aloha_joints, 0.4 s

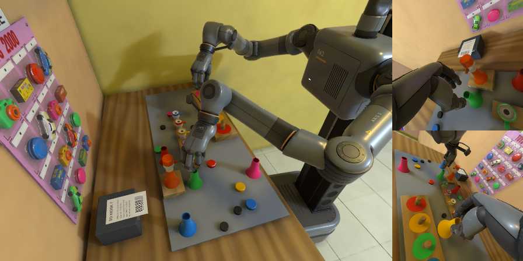R joints 34 57 -15 120 75 -82 3, 553 -186 186, 0 0 -100, 68 73 0, 15, tips 17 31 123, 25 62 124, 6 64 125, -13 42 56. L joints 60 44 -55 96 37 -106 101, 653 183 125, 0 0 -100, -64 -76 0, 35, tips 17 -21 124, 26 -72 125, 6 -73 124, -13 -40 67. Torso joints 623. Base. Camera 702 615 626, -10 -75 -65, -99 16 -3
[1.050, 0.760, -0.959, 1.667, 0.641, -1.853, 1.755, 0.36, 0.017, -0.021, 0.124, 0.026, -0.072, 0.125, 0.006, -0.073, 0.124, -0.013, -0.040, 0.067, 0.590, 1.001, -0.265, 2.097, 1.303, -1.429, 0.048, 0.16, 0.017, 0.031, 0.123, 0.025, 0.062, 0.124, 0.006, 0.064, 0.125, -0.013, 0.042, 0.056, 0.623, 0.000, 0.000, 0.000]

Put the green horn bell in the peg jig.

[1.050, 0.759, -0.959, 1.667, 0.641, -1.853, 1.755, 0.36, 0.017, -0.021, 0.124, 0.025, -0.072, 0.125, 0.006, -0.073, 0.125, -0.013, -0.040, 0.066, 0.565, 0.973, -0.290, 2.236, 1.367, -1.443, -0.010, 0.00, 0.018, 0.048, 0.117, 0.025, 0.055, 0.122, 0.006, 0.053, 0.120, -0.013, 0.042, 0.056, 0.623, 0.000, 0.000, 0.000]
